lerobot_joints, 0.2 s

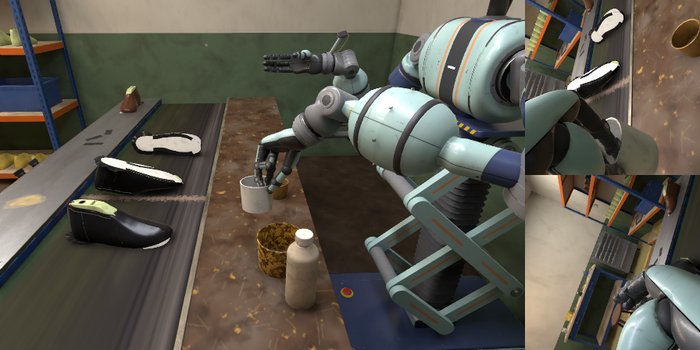R joints 21 32 -14 146 0 -71 138, 523 -191 1039, 76 63 15, 65 -73 -19, 96, tips 15 -12 123, 21 106 124, 4 106 125, -13 107 122. L joints 72 57 -71 114 59 -58 -4, 582 219 838, 35 23 -91, -57 82 -1, 0, tips 14 -38 124, 23 -51 125, 2 -51 125, -10 -43 56. Torso joints 256. Camera 620 834 1171, -4 -89 -45, -100 4 0
{"right_j1.pos": 21.3, "right_j2.pos": 31.8, "right_j3.pos": -14.0, "right_j4.pos": 145.5, "right_j5.pos": 0.3, "right_j6.pos": -70.6, "right_j7.pos": 138.3, "right_grip.pos": 100, "right_thumb_x.pos": 14.9, "right_thumb_y.pos": -12.0, "right_thumb_z.pos": 123.1, "right_index_x.pos": 21.1, "right_index_y.pos": 105.6, "right_index_z.pos": 124.2, "right_middle_x.pos": 3.9, "right_middle_y.pos": 106.3, "right_middle_z.pos": 125.3, "right_ring_x.pos": -12.6, "right_ring_y.pos": 106.7, "right_ring_z.pos": 121.6, "left_j1.pos": 72.0, "left_j2.pos": 57.4, "left_j3.pos": -71.1, "left_j4.pos": 113.6, "left_j5.pos": 59.4, "left_j6.pos": -58.1, "left_j7.pos": -4.1, "left_grip.pos": 0, "left_thumb_x.pos": 14.5, "left_thumb_y.pos": -37.8, "left_thumb_z.pos": 123.9, "left_index_x.pos": 22.8, "left_index_y.pos": -51.2, "left_index_z.pos": 125.1, "left_middle_x.pos": 2.0, "left_middle_y.pos": -50.5, "left_middle_z.pos": 124.7, "left_ring_x.pos": -9.9, "left_ring_y.pos": -42.8, "left_ring_z.pos": 56.0, "t1.pos": 255.7}

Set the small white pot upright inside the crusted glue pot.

{"right_j1.pos": 21.6, "right_j2.pos": 31.8, "right_j3.pos": -14.0, "right_j4.pos": 145.6, "right_j5.pos": 0.4, "right_j6.pos": -70.9, "right_j7.pos": 138.3, "right_grip.pos": 100, "right_thumb_x.pos": 14.9, "right_thumb_y.pos": -12.0, "right_thumb_z.pos": 123.1, "right_index_x.pos": 21.1, "right_index_y.pos": 105.6, "right_index_z.pos": 124.3, "right_middle_x.pos": 3.9, "right_middle_y.pos": 106.3, "right_middle_z.pos": 125.3, "right_ring_x.pos": -12.6, "right_ring_y.pos": 106.7, "right_ring_z.pos": 121.6, "left_j1.pos": 72.5, "left_j2.pos": 64.5, "left_j3.pos": -72.1, "left_j4.pos": 117.6, "left_j5.pos": 59.8, "left_j6.pos": -57.5, "left_j7.pos": -1.4, "left_grip.pos": 0, "left_thumb_x.pos": 18.2, "left_thumb_y.pos": -64.6, "left_thumb_z.pos": 111.7, "left_index_x.pos": 20.1, "left_index_y.pos": -38.4, "left_index_z.pos": 119.2, "left_middle_x.pos": 5.0, "left_middle_y.pos": -39.5, "left_middle_z.pos": 118.5, "left_ring_x.pos": -9.9, "left_ring_y.pos": -42.6, "left_ring_z.pos": 56.1, "t1.pos": 254.4}
